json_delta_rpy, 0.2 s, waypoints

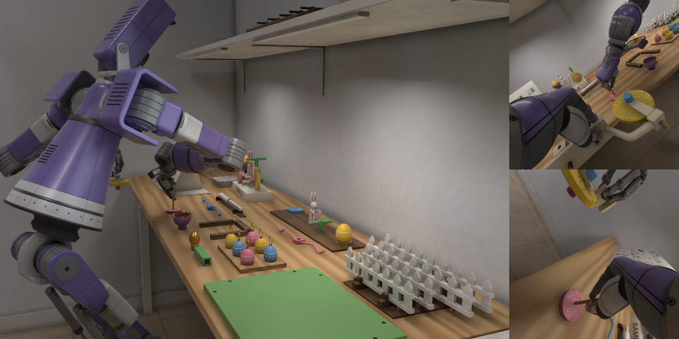R 400 154 63, 42 -4 -91, 20 98 5, 0, tips 15 35 124, 16 56 125, 6 45 63, -10 43 56. L 276 356 148, 9 -13 -99, -78 61 -15, 2, tips 16 -39 124, 21 -58 127, 4 -55 125, -12 -52 121. Base. Camera -693 -1309 476, 72 68 -17, 69 -73 0

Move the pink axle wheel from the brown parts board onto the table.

{"right": {"position": {"x": -0.1, "y": 0.0, "z": 0.1}, "grip": 0.10, "thumb": {"thumb_x": 0.0, "thumb_y": -7.5, "thumb_z": 0.0}, "index": {"index_x": -1.1, "index_y": 9.0, "index_z": 0.0}, "middle": {"middle_x": 0.0, "middle_y": 0.0, "middle_z": 2.0}, "ring": {"ring_x": 0.0, "ring_y": -1.0, "ring_z": 3.0}}, "left": {"position": {"x": 0.0, "y": 0.0, "z": 0.3}, "grip": 0.00, "thumb": {"thumb_x": -1.1, "thumb_y": -24.9, "thumb_z": -11.7}, "index": {"index_x": -0.8, "index_y": 14.1, "index_z": -4.8}, "middle": {"middle_x": 1.2, "middle_y": 6.8, "middle_z": -3.8}, "ring": {"ring_x": 0.3, "ring_y": 2.9, "ring_z": -0.8}}, "base": {"forward": 0.1, "left": 0.2, "turn_left": 0.0}}
